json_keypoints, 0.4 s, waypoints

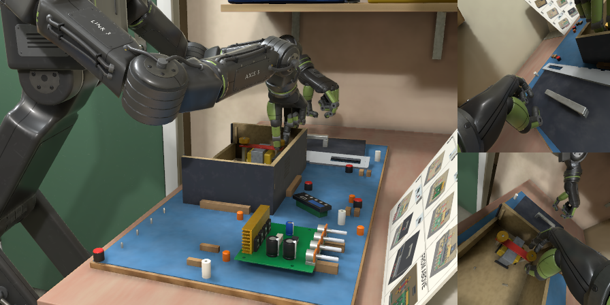R 476 -1 90, 0 0 -100, 18 98 -1, 33, tips 14 23 124, 24 71 126, 6 71 126, -10 40 61, -21 39 57. L 582 240 86, 13 -12 -98, -75 63 -17, 11, tips 18 -28 106, 18 -66 108, 6 -43 74, -10 -40 66, -22 -39 60. Base. Camera 500 -1087 390, -12 95 -29, 99 12 -1
{"right": {"points": [476.7, 0.0, 210.4, 471.4, -26.9, 90.6, 481.2, 25.7, 90.3], "thumb": [14.3, 22.5, 124.5], "index": [24.4, 70.7, 125.6], "middle": [6.1, 71.3, 125.6], "ring": [-9.7, 39.5, 61.4], "little": [-21.2, 39.2, 56.7]}, "left": {"points": [566.5, 254.1, 203.9, 570.3, 250.0, 83.0, 593.9, 230.3, 88.4], "thumb": [17.6, -28.5, 106.0], "index": [17.9, -66.3, 108.2], "middle": [5.8, -43.2, 74.5], "ring": [-9.7, -40.1, 65.8], "little": [-21.6, -39.1, 59.7]}, "base": [0.0, 0.0, 0.000]}

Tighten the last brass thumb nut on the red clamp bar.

{"right": {"points": [477.0, 1.2, 210.7, 486.4, -13.3, 90.7, 467.7, 15.4, 90.7], "thumb": [15.0, 32.6, 124.6], "index": [23.6, 59.9, 125.7], "middle": [6.1, 60.6, 125.6], "ring": [-9.7, 40.5, 66.6], "little": [-21.3, 38.8, 59.9]}, "left": {"points": [566.6, 254.4, 203.8, 570.4, 250.4, 82.9, 594.0, 230.6, 88.4], "thumb": [17.6, -28.4, 106.0], "index": [18.3, -65.6, 108.1], "middle": [5.8, -43.2, 74.6], "ring": [-9.7, -40.2, 65.7], "little": [-21.4, -39.1, 59.7]}}
